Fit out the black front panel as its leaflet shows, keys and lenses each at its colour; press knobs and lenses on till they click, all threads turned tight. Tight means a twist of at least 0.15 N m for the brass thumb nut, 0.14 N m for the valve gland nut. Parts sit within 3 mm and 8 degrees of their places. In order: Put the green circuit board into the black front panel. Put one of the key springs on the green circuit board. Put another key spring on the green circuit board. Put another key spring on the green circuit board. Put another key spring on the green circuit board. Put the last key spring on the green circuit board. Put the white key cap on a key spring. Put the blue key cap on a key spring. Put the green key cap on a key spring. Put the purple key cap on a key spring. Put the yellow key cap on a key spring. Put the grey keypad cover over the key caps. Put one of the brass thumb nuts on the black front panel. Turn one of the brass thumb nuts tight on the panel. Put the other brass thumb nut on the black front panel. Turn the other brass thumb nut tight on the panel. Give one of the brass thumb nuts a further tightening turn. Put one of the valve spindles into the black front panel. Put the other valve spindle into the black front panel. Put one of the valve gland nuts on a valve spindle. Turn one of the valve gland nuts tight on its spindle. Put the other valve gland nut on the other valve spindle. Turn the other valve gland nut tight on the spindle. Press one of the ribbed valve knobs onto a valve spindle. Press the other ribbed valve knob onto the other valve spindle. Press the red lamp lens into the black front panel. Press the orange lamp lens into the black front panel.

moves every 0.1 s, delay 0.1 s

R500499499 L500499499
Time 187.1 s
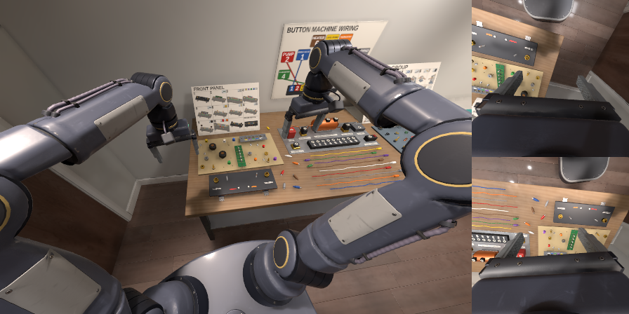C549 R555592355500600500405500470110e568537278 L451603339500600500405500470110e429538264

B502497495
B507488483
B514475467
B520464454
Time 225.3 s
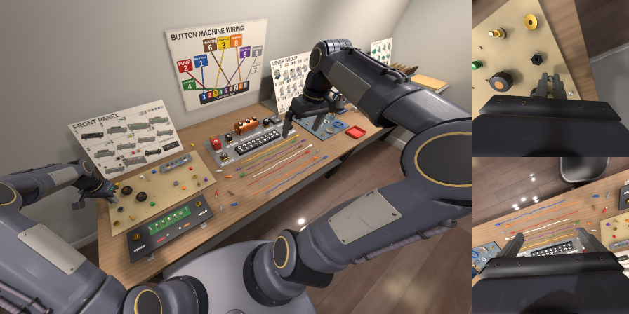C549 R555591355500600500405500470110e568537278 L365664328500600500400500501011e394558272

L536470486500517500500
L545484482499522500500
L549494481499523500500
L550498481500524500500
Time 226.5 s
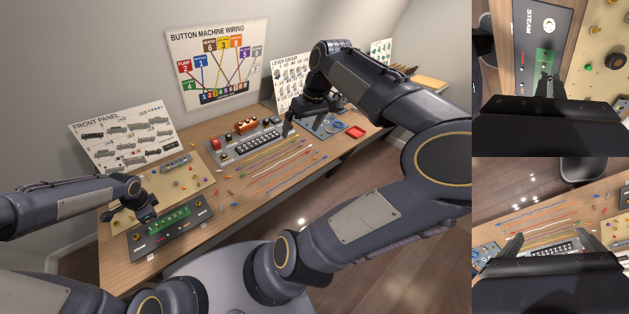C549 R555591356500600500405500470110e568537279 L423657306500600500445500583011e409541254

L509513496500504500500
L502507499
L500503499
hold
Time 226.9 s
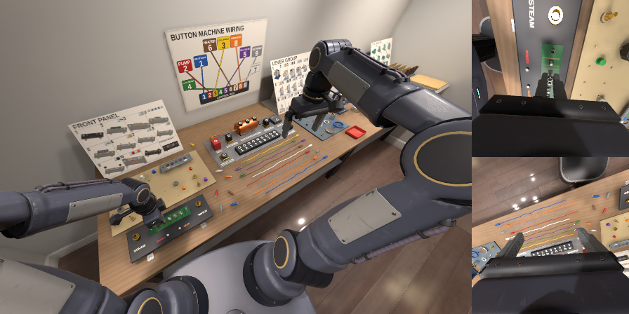C549 R555591356500600500405500470110e568537278 L426661305500600500448500585011e409542257

hold
hold
L500501499
L500503499
L500505499
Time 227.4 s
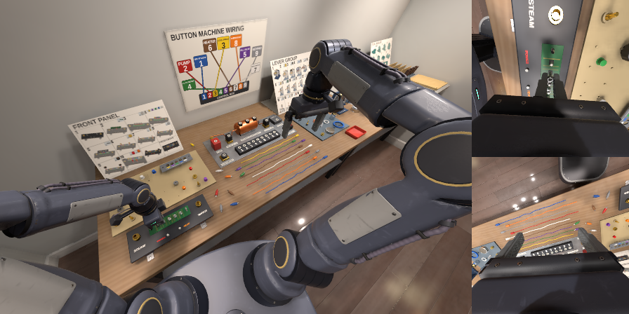C549 R555591356500600500405500470110e568537278 L426661305500600500448500585011e409542258

L500506499
L500504499
hold
hold
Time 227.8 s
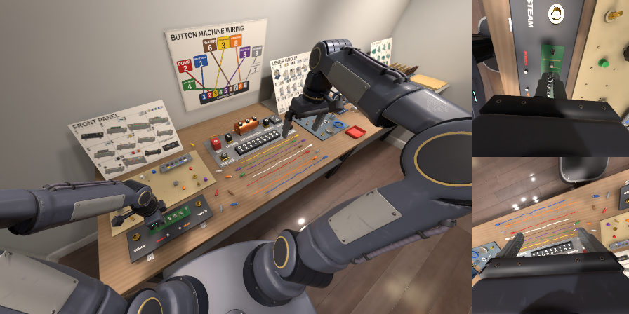C549 R555591356500600500405500470110e568537278 L426663305500600500448500585011e409543259

L500505499
L500510499500500499510
L500508499500500499508
hold
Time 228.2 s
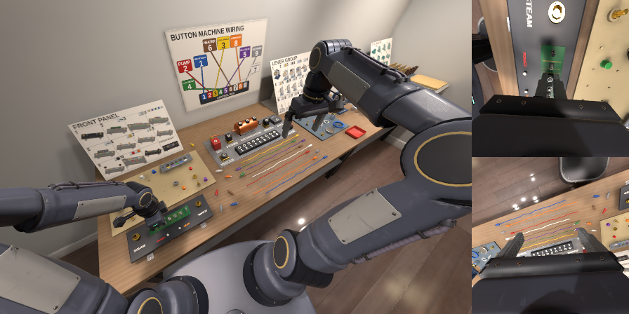C549 R555591356500600500405500470110e568537278 L426666305501600500448500585011e408544262

hold
hold
hold
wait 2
L499486500
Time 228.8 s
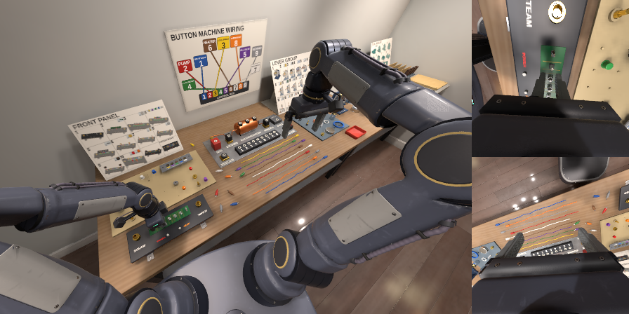C549 R555591356500600500405500470110e568537278 L426666305500600500448500585019e408544262

L496474501500500501507
L483474507
L468481515
L458490520
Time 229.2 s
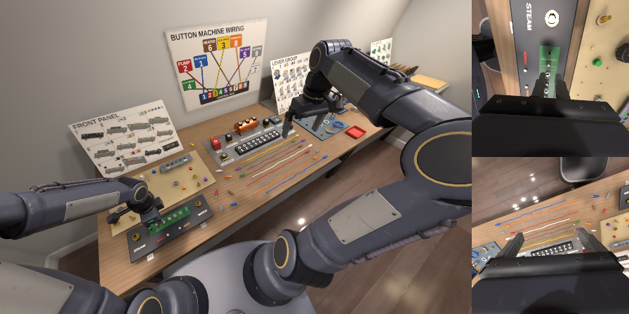C549 R555591356500600500405500470110e568537279 L420657308500600500448500585026e408542255

L454496521
L454499521
L454500521
L454500521
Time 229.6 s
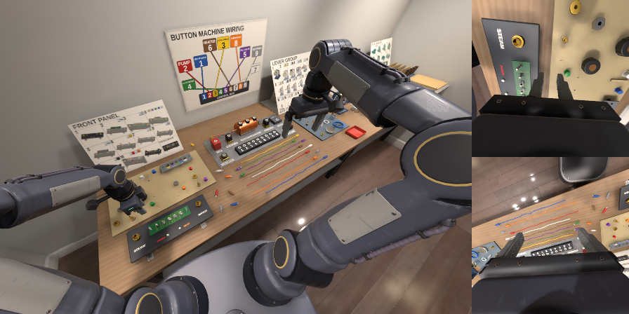C549 R555591356500600500405500470110e568537278 L401655317500600500448500585026e402546258

L453500521
L453499521
L453499522
L454499522
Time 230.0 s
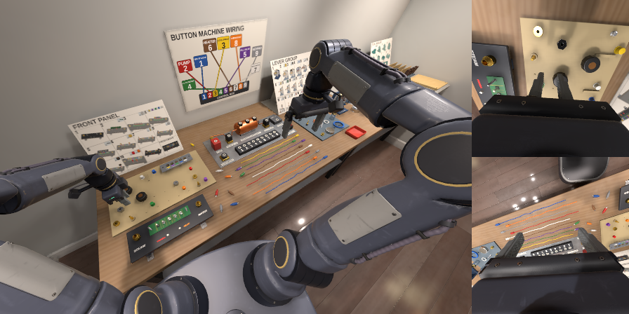C549 R555591356500600500405500470110e568537278 L381655327500600500448500585026e396553265

L454500521
L453500521
L455501521
L459509519
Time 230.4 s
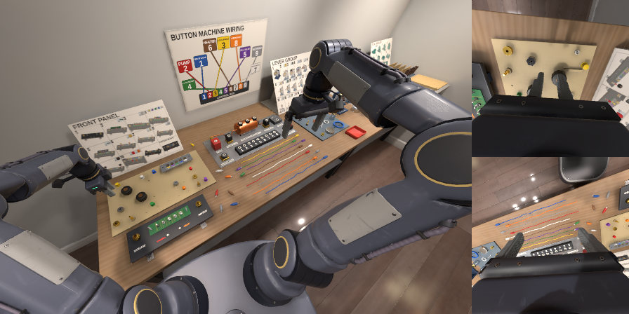C549 R555591355500600500405500470110e568537278 L361656336500600500448500585026e389564273

L466517516
L479522509
L491521504
L498513501
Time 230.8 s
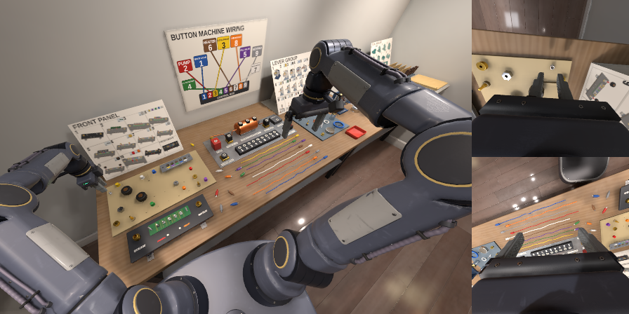C549 R555591355500600500405500470110e568537278 L349663342500600500448500585026e384575279

hold
hold
L501499499500500500500
L501500499
L501508499
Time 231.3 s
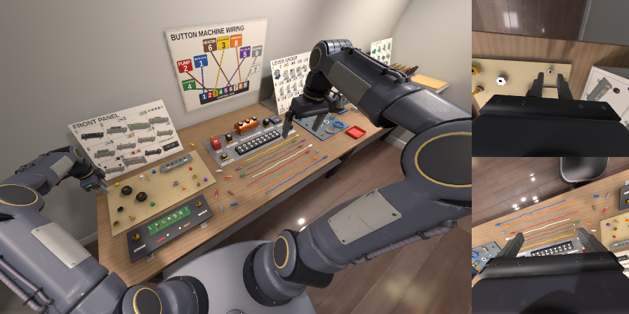C549 R555591355500600500405500470110e568537278 L348666342500600500448500585026e384576280

L500517499
L500520499
L500516499
L500509499
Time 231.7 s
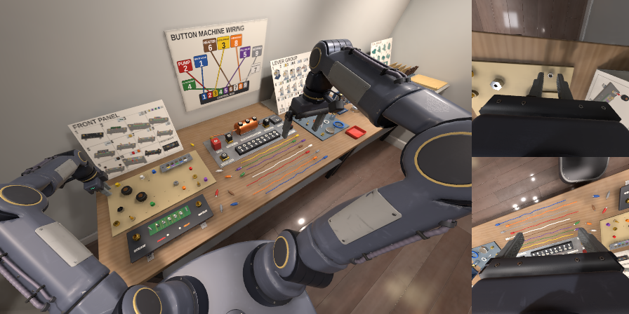C549 R555591355500600500405500470110e568537278 L348673342500600500448500585026e383580281

hold
hold
L501499499500500500474
hold
hold
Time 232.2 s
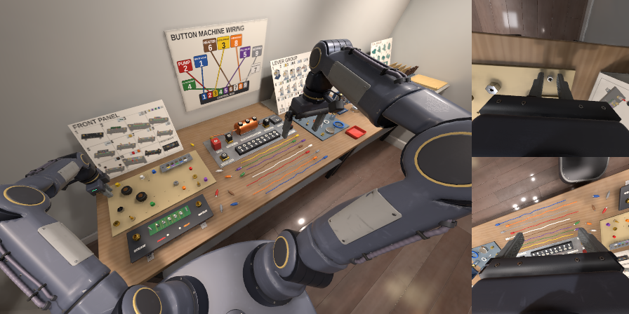C549 R555591355500600500405500470110e568537278 L348674342500600500448500585026e383580281

hold
hold
hold
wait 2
L500485499
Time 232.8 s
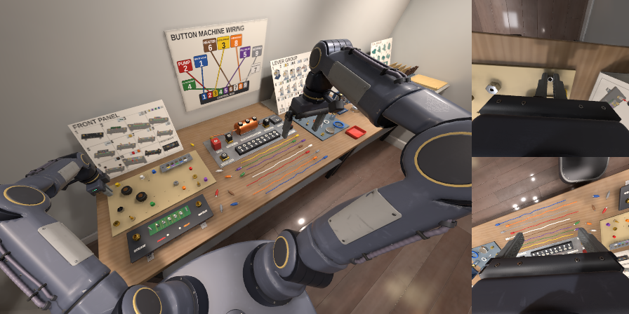C549 R555591355500600500405500470110e568537278 L348674342500600500448500585010e383580281

L501470499
L507457496
L515455492
L527462485
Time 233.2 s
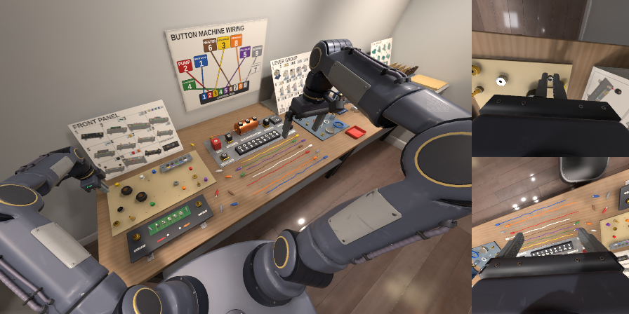C549 R555591355500600500405500470110e568537278 L350661341500600500448500585010e386570276

L537478479
L544489475
L547496474
L547499473
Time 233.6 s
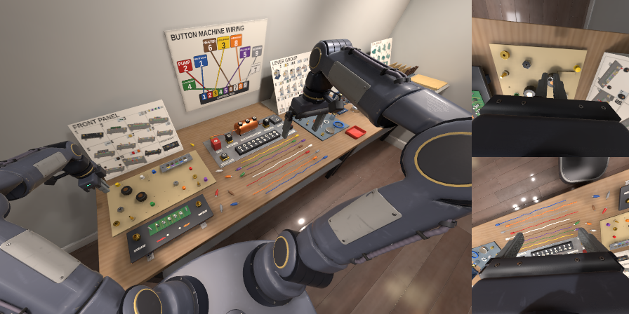C549 R555591355500600500405500470110e568537278 L366652333499600500448500585010e393556267

L547499473
L546499474
L546499474
L546500474
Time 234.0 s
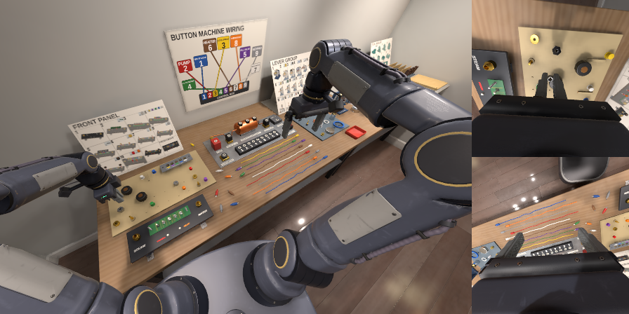C549 R555591355500600500405500470110e568537278 L386652321499600500448500585010e401547258

L547500474
L546499474
L545500474
L545503475
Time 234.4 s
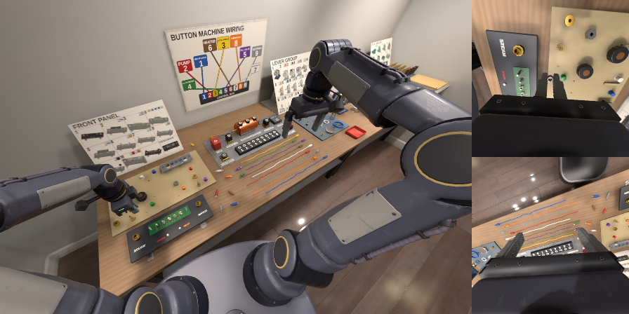C549 R555591356500600500405500470110e568537278 L406652310499600500448500585010e407541250

L540506477
L526513485
L513519493
L504516497
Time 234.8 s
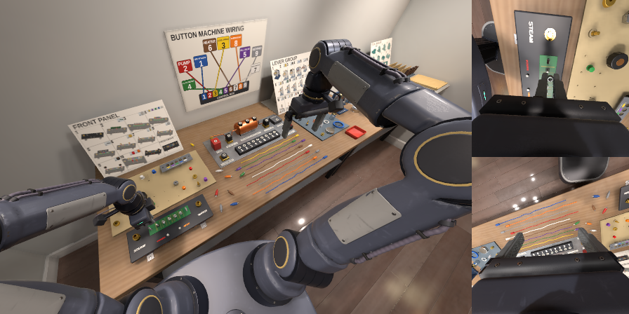C549 R555591356500600500405500470110e568537279 L420657303500600500448500585010e409541252

L500509498
L500503499
hold
hold
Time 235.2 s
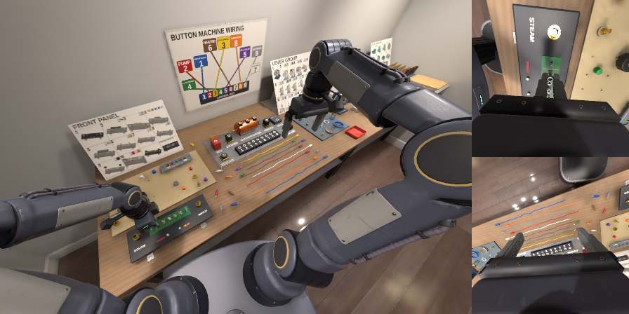C549 R555591356500600500405500470110e568537279 L421661302500600500448500585010e408542254

hold
L499501499
L499504499
L500506499
L500506499501500500500
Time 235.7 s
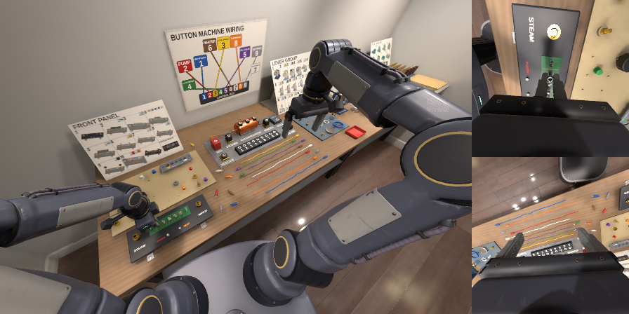C549 R555591356500600500405500470110e568537279 L420662302500600500448500585010e408542255

L500504499
hold
hold
hold
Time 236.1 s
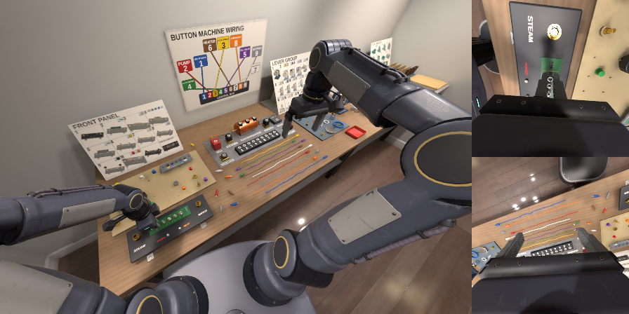C549 R555591356500600500405500470110e568537279 L420663302500600500448500585010e408542256

L500505499
L500510499500500500510
L500507499500500500509
hold
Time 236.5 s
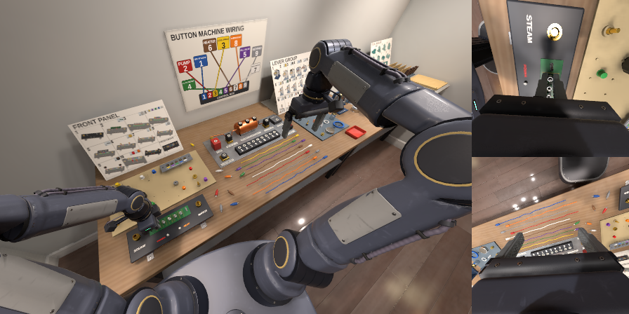C549 R555591356500600500405500470110e568537278 L420666302500600500448500585016e407543258

hold
hold
hold
L500485500
L499471502500500500512
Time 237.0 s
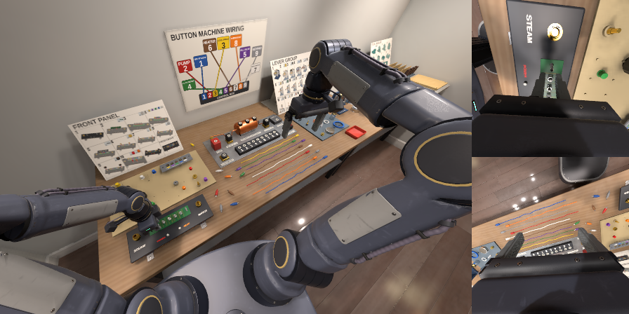C549 R555591356500600500405500470110e568537278 L421666302500600500448500585019e408543256

L491467513
L482474526
L474485537
L470495542
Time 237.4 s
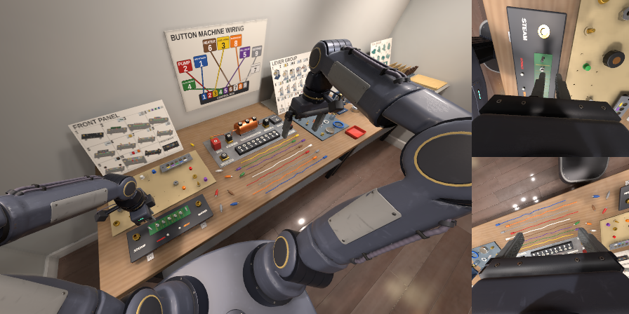C549 R555591356500600500405500470110e568537279 L415653310500600500448500585031e407542254

L468499544
L469500544
L469500544
L469500545e486524531
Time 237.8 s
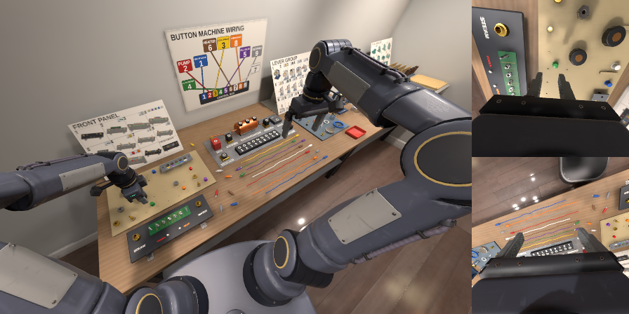C549 R555591356500600500405500470110e568537278 L402653330501600500448500585031e402550267

L469499545
L469500544
L469500544
L470502543
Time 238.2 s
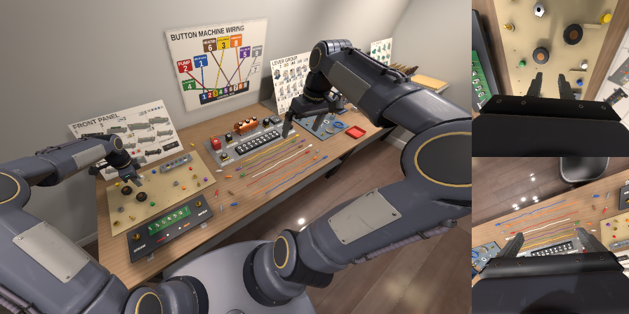C549 R555592355500600500405500470110e568537278 L388653349501600500448501585031e397562281

L473513539
L479524530
L487528517
L495525507
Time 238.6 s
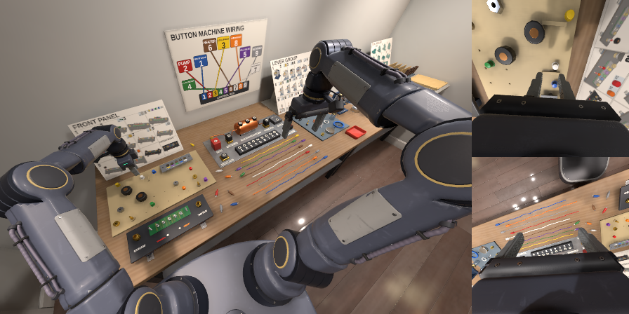C549 R555592355500600500405500470110e568537278 L378660364501600500448501585031e396577293

L499515501
hold
hold
hold
